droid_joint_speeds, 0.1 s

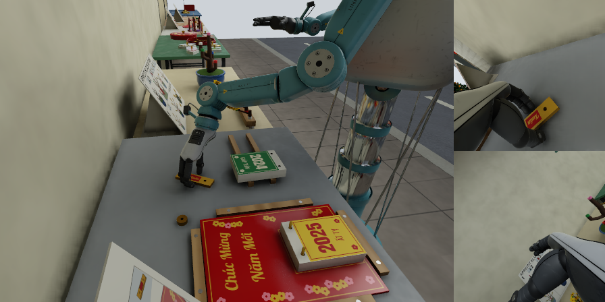R joints 34 52 -65 102 -133 -17 -84, 464 -94 340, 7 100 3, 100 -7 1, 96, tips 15 -12 123, 21 106 124, 4 106 125. L joints 13 25 -4 61 -11 -78 102, 362 525 15, 0 0 -100, 20 -98 0, 44, tips 15 -17 125, 24 -77 125, 6 -76 125. Torso joints 475. Base. Camera -23 948 459, 46 -71 -54, -84 -55 0

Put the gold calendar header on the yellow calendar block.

[0.00, 0.00, 0.00, 0.00, 0.00, 0.00, 0.00, 0.00, 0.000, 0.000, 0.000, 0.000, 0.000, 0.000, 0.000, 0.000, 0.000, 0.00, 0.00, 0.00, 0.00, 0.00, 0.00, 0.00, 0.55, -0.004, -0.025, -0.001, 0.000, 0.018, -0.002, -0.008, 0.029, -0.005, 0.000, 0.000, 0.000, 0.00]
